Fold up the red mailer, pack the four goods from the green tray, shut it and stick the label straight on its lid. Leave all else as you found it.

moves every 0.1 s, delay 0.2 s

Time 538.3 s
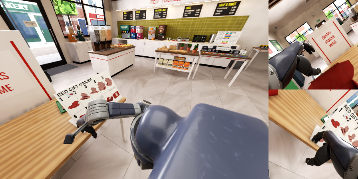C534 R444608310500600501411499546065t515507624i523587626m507587625r490540566l478539559e519597343 L359543228452571552547571447062t515492624i524415625m506415625r490459566l479461560e418572128 E438534

B498494500
B500495501
B499489502
B498480504
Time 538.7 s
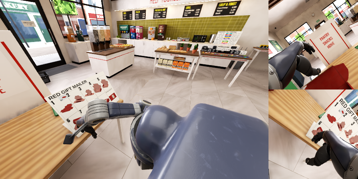C534 R444608310500600501411499546065t515507624i523587626m507587625r490540566l478539559e518597342 L359543228452571552547571448062t515492624i524415625m506415625r490459566l479461560e417572127 E438534

B497472505
B497465505
B496459506
B496454508
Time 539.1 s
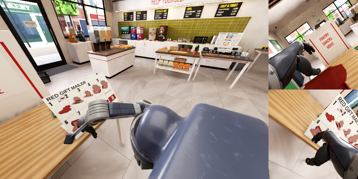C534 R445608311500600501411499546065t515507624i523587626m507587625r490540566l478539559e520597345 L359544229452571553547571448062t515492624i524415625m506415625r490459566l479461560e419572130 E438534

B496449509
B495444509
B494440510
B494436511
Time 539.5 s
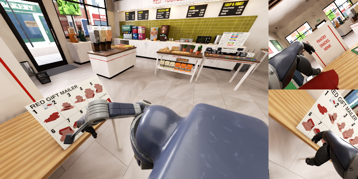C534 R445608311500600501411499546065t515507624i523587626m507587625r490540566l478539559e520597346 L359544228452571552547571448062t515492624i524415625m506415625r490459566l479461560e420572131 E438534

B495433511
B494431511
B494430511
B494429512
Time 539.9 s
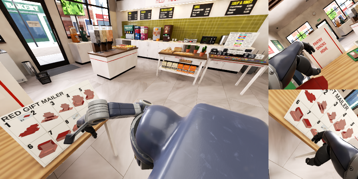C534 R444608311500600501411499546065t515507624i523587626m507587625r490540566l478539559e520597346 L359543228452570552547571448062t515492624i524415625m506415625r490459566l479461560e420572131 E438534

B494430512
B494431511
B494433511
B494435511
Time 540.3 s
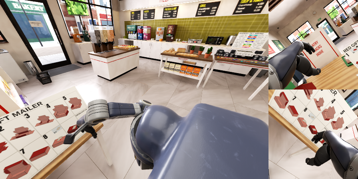C534 R444608311500600501411499546065t515507624i523587626m507587625r490540566l478539559e520597345 L359543228452571552547571448062t515492624i524415625m506415625r490459566l479461560e420572131 E438534

B495439510
B495443509
B495448509
B496453508
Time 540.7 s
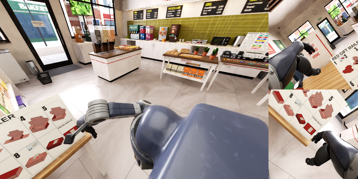C534 R444608310500600501411499546065t515507624i523587626m507587625r490540566l478539559e519597345 L359543228452571552547571448062t515492624i524415625m506415625r490459566l479461560e419572130 E438534

B497459507
B497465506
B497472505
B498479503
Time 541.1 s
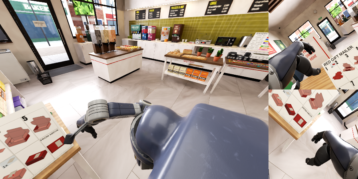C534 R444608310500600501411499546065t515507624i523587626m507587625r490540566l478539559e518597342 L359543228452571552547571448062t515492624i524415625m506415625r490459566l479461560e417572128 E438534

B499486502
B499493501
B499495503
B500490509
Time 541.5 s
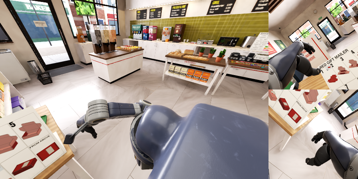C534 R444608310500600501411499546065t515507624i523587626m507587625r490540566l478539559e518597342 L359543228452571552547571448062t515492624i524415625m506415625r490459566l479461560e417572128 E438534

B500481518
B500471527
B500462534
B501454541
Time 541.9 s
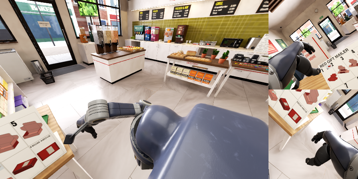C534 R445608311500600502411499546065t515507624i523587626m507587625r490540566l478539559e519597345 L359544228452571553548571448062t515492624i524415625m506415625r490459566l479461560e420572130 E438534

B501448547
B502442553
B502438557
B502435560
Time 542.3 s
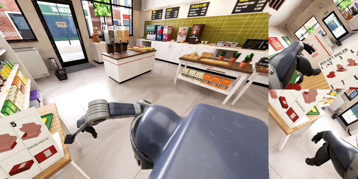C534 R445608311500600501411499546065t515507624i523587626m507587625r490540566l478539559e518597346 L359544228452571552547571448062t515492624i524415625m506415625r490459566l479461560e421572130 E438534

B503433561
B503432561
B502433561
B502436559
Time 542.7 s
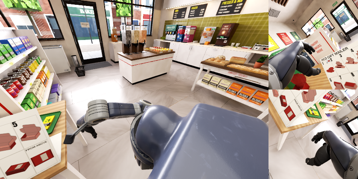C534 R444608311500600501411499546065t515507624i523587626m507587625r490540566l478539559e517597346 L359543228452570552547571448062t515492624i524415625m506415625r490459566l479461560e421572130 E438534

B502439556
B502444551
B501450546
B501457539
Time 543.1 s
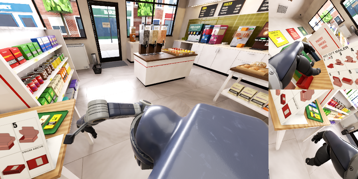C534 R444608311500600501411499546065t515507624i523587626m507587625r490540566l478539559e517597345 L359543228452571552547571448062t515492624i524415625m506415625r490459566l479461560e420572129 E438534

B500464532
B500473525
B500482517
B500491508
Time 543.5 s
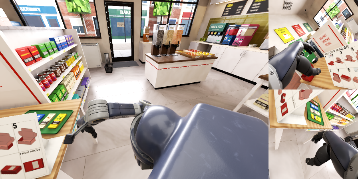C534 R444608310500600501411499546065t515507624i523587626m507587625r490540566l478539559e518597343 L359543228452571552547571448062t515492624i524415625m506415625r490459566l479461560e418572128 E438534

B500494505
B501489511
B503478521
B504467530
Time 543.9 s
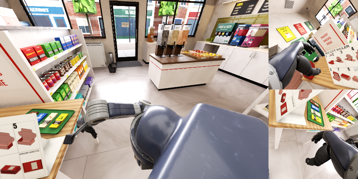C534 R444608310500600501411499546065t515507624i523587626m507587625r490540566l478539559e518597342 L359544228452571552547571448062t515492624i524415625m506415625r490459566l479461560e418572128 E438534

B505458539
B507450547
B508444553
B509439557
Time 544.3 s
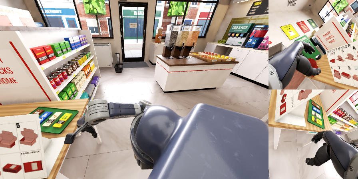C534 R445608311500600501411499546065t515507624i523587626m507587625r490540566l478539559e518597346 L359543229452571552547571448062t515492624i524415625m506415625r490459566l479461560e420572130 E438534

B510436560
B510435562
B510436561
B510438558
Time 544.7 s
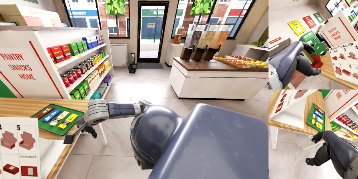C534 R444608311500600501411499546065t515507624i523587626m507587625r490540566l478539559e517597346 L359544228452571552547571448062t515492624i524415625m506415625r490459566l479461560e421572130 E438534

B509442554
B507448549
B506456543
B505464535
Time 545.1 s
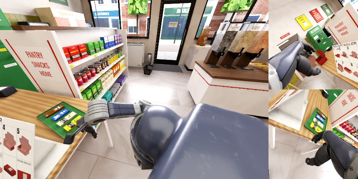C534 R444608310500600501411499546065t515507624i523587626m507587625r490540566l478539559e517597344 L359543228452571552547571448062t515492624i524415625m506415625r490459566l479461560e420572128 E438534

B503474525
B502484515
hold
hold
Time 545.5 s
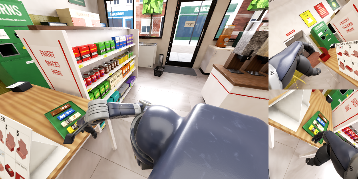C534 R444608310500600501411499546065t515507624i523587626m507587625r490540566l478539559e518597342 L359543228452571552547571447062t515492624i524415625m506415625r490459566l479461560e418572127 E438534

hold
hold
hold
hold
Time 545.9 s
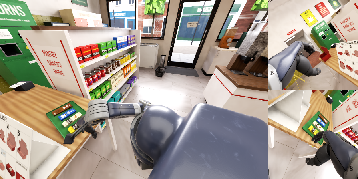C534 R445608311500600501411499546065t515507624i523587626m507587625r490540566l478539559e519597343 L359544228452571552547571448062t515492624i524415625m506415625r490459566l479461560e418572128 E438534

hold
hold
hold
E509502
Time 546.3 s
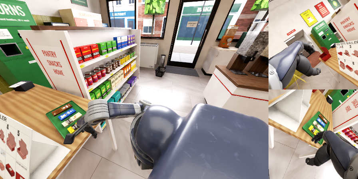C534 R445608311500600501411499546065t515507624i523587626m507587625r490540566l478539559e519597342 L359544228452571552547571448062t515492624i524415625m506415625r490459566l479461560e417572128 E438534

E532508
E563516
E596525
E622531
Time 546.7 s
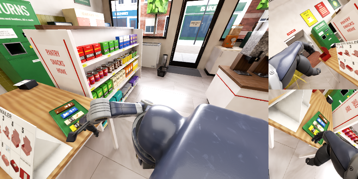C535 R451607315500600501415499553065t515507624i523587626m507587625r490540566l478539559e527596341 L360543239456571556543571444062t515492624i524415625m506415625r490459566l479461560e411572135 E442535

E638535
E640536
E630534
E607528
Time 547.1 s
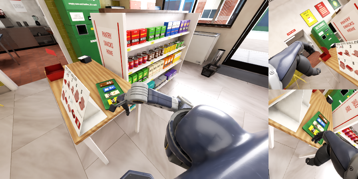C542 R495604330501600501446499584065t515507624i523587626m507587625r490540566l478539559e575594320 L380540301485571569515571431062t515492624i524415625m506415625r490459566l479461560e381569185 E468542

E574519
hold
hold
hold
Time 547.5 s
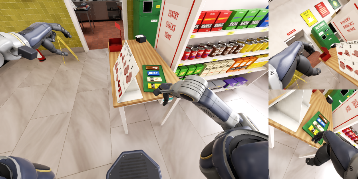C550 R548601321501600501495499600065t515507624i523587626m507587625r490540566l478539559e613590273 L434537354521571568478571433062t515492624i524415625m506415625r490459566l479461560e377566253 E498549

hold
hold
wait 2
B503498500
B511493498
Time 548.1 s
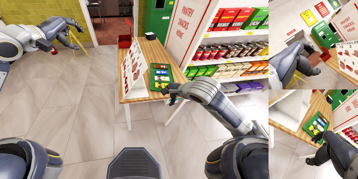C550 R552601320501600501499499600065t515507624i523587626m507587625r490540566l478539559e615590270 L439537357524571567476571434062t515492624i524415625m506415625r490459566l479461560e378566258 E500550

B523485496
B535477494
B543471492
B546468492
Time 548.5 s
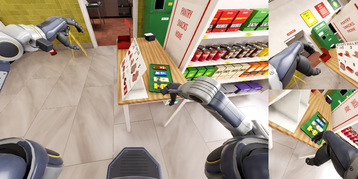C550 R552600321502600501499499600065t515507624i523587626m507587625r490540566l478539559e618590273 L439537357524570567477571434062t515492624i524415625m506415625r490459566l479461560e381566262 E500550

B545469492
B540473493
B531479495
B520487497
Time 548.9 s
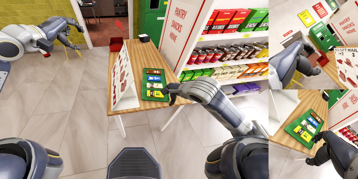C550 R551601320501600500499500600065t515507624i523587626m507587625r490540566l478539559e615590270 L438537357524571567476571433062t515492624i524415625m506415625r490459566l479461560e379565259 E500550

hold
hold
hold
hold
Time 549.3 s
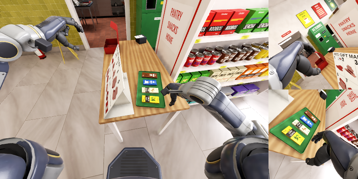C550 R551601319501600500499500600065t515507624i523587626m507587625r490540566l478539559e614590268 L438537356523571567476571433062t515492624i524415625m506415625r490459566l479461560e377565256 E500550

hold
hold
hold
hold
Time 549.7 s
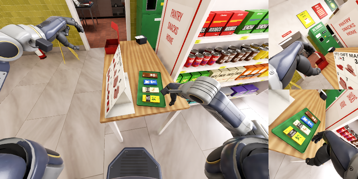C550 R552601320501600501499499600065t515507624i523587626m507587625r490540566l478539559e615590270 L439537357524571567476571434062t515492624i524415625m506415625r490459566l479461560e378566258 E500550

hold
hold
hold
Rt500497500i500503500m499501500r500500501
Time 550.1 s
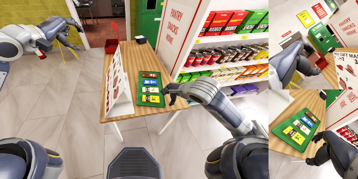C550 R552601320501600501499499600065t515507624i523587626m507587625r490540566l478539559e615590270 L439537357524571567476571434062t515492624i524415625m506415625r490459566l479461560e378566258 E500550

Rt500491501i499509501m499507501r500499515l502497507
Rt500485500i498515500m498513501r499510540l501502529
Rt500485498i498514498m498516499r495547553l497528547
Rt500490498i498509498m498512499r498568538l492557538
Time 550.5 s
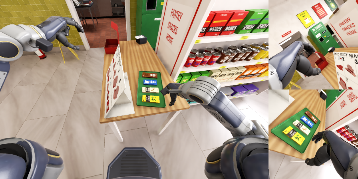C550 R552601320501600501499499600077t515501625i523594626m506591626r490538575l479537564e615590270 L439537357524571567476571434062t515492624i524415625m506415625r490459566l479461560e378566258 E500550

Rm499507499r499549515l492556515
Rr501521499l497535496
Rr500508498l500516493
R499501501t500501500i500497501r500504499l500508497
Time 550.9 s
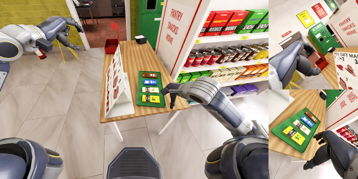C550 R552601320501600501499499600096t515488623i521606624m504606625r487600623l472592608e615590269 L439537357524571567476571434062t515492624i524415625m506415625r490459566l479461560e378566258 E500550

R495505510t500507502i500494502m500498500
R490509520500501500500t500505501i500496501m500496500r500497500l500499501
R489511524m500499500
R489511524500501500500t500509502i500497501m500499501r500495500l500497501
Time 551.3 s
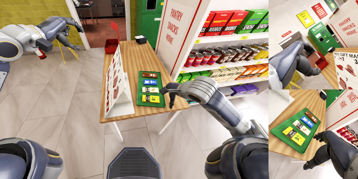C550 R550602323501600501499499600096t515491624i521602625m504605625r487604622l472602604e613591273 L439537357524571567476571434062t515492624i524415625m506415625r490459566l479461560e378566258 E500550

R489511523t500502500i500497500m500496500r500497500
R488511523501501501500t500503500i500496500r500496500l500498501e491499514
R489510523501502501500r500496500l500499501
R489510523t500503500i500498500m500495500r500496500l500496502
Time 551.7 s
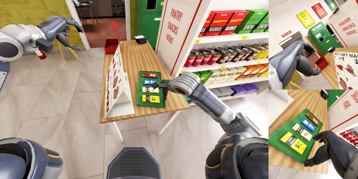C550 R545607333501600500500500600088t515498625i521599626m504603626r487600622l472599605e609591278 L439537357524571567476571434062t515492624i524415625m506415625r490459566l479461560e378565258 E500550

R489511523500501500500t500503500i500497500m500495500r500496500l500499501
R489511523t500504500m500495500r500495500l500498501
R489510523501501501500t500503500i500497500m500495500l500498501
R489510523501502501500t500503500i500497500m500495500r500495500l501496502
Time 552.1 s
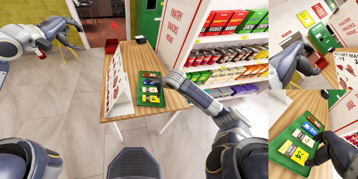C550 R540612345501600500503500600080t515500625i521594626m504596625r487594622l472597606e603591286 L439537357524571567476571434062t515492624i524415625m506415625r490459566l479461560e378565258 E500550

R489510524t500503500m500495500r500496500l500496502e488496514
R490510521t500503500i501497500m500496500l500496501
R495505512t500503500i501497500m500497500l500497501
R499501503
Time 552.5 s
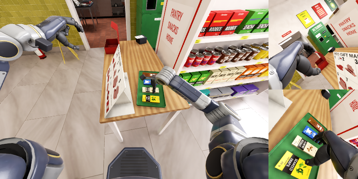C550 R534617356500600500504500600072t515504625i521591626m504590625r488589622l472592608e598590291 L439537356524571567476571434062t515492624i524415625m506415625r490459566l479461560e378565257 E500550

Rt500503500i499500500
Rt500512500i499496500m500496500
R501501498t500502500i500500499m500499500r500499500l500501500
R500509498t500507500i500496500m500497500
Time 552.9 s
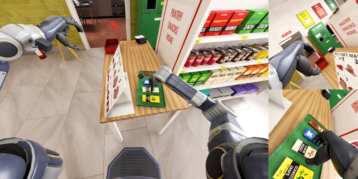C550 R534618358500600500504500600066t515507625i521589626m504587625r488588622l473588610e597590291 L439537356524571567476571434062t515492624i524415625m506415625r490459566l479461560e378565257 E500550

R500516499t500507499i500494500m500498500l499502499
R501520499t500505499i500495500r500499500l500501500
R501518499t500497500i500499500m500501500l500499500
R501510498t500491500i500503500r500499500l500499500
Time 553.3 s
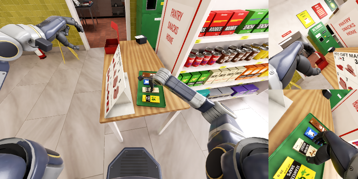C550 R534623358500600500504500600052t515517624i521583626m504584625r488587622l472589609e597593289 L439537356524571567476571434062t515492624i524415625m506415625r490459566l479461560e378565257 E500550

hold
R500499499
Rt500501500r500497500l500497500
Rt500507500i500497500m500498500l500497500
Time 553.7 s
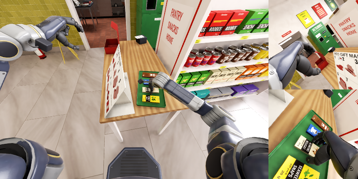C550 R534627357500600500504500600060t515510624i521585626m504585625r488586622l472588609e597595288 L439537356524571567476571434062t515492624i524415625m506415625r490459566l479461560e378565257 E500550

Rt500505500m500496500r500496500l500496500
Ri500496500m500495500r500496500l500497500
Rt500506500i500497500m500498500
Rt501515498i500492499m500496499
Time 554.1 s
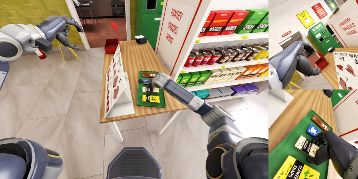C550 R534627357500600500504500600053t515514624i521582626m504583625r488583622l472584609e597595288 L439537356524571567476571434062t515492624i524415625m506415625r490459566l479461560e378565257 E500550

Rt500503500i500498500m500498500r500497500l500497500
Rt500509498i500493499m500495499r500494500l500494500
Rt501518496i500488498m500493499
Rt502530491i500483497m500491498r500496499
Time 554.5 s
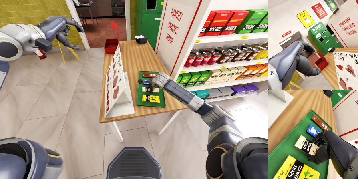C550 R534627357500600500504500600046t515519624i521580625m504580625r488579622l472581609e597595288 L439537356524571567476571434062t515492624i524415625m506415625r490459566l479461560e378565257 E500550

Rt502531491i500483497r500495499
Rt502533489i500480496m500490498l500497500
Rm500489498
hold
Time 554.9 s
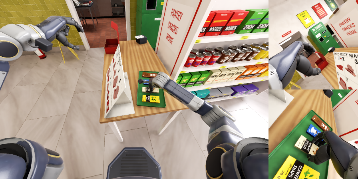C550 R534627357500600500504500600042t516521624i521578625m504578625r487577622l472575609e597595288 L439537356524571567476571434062t515492624i524415625m506415625r490459566l479461560e378565257 E500550

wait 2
R501493499
R501486499t502531490
R500483499e501489507
R500484499t501530491i499481497
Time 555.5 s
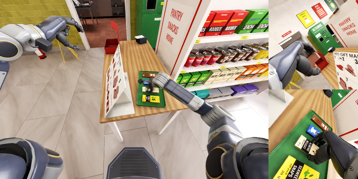C550 R534625357500600500504500600042t516521624i521578625m504578625r487576621l472574609e597594289 L439537356524571567476571434062t515492624i524415625m506415625r490459566l479461560e378565257 E500550

R500490499
R501496499t501529492m501490498
hold
Rt501527492i500483497
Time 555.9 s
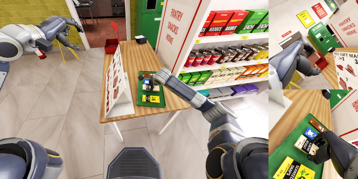C550 R534620357500600500504500600042t516521624i521578626m504578626r487576621l472574609e597591291 L439537356524571567476571434062t515492624i524415625m506415625r490459566l479461560e378565257 E500550

R501500502t500526493m500491498
R502500517500501500500i500484497
R503499533
R503499540
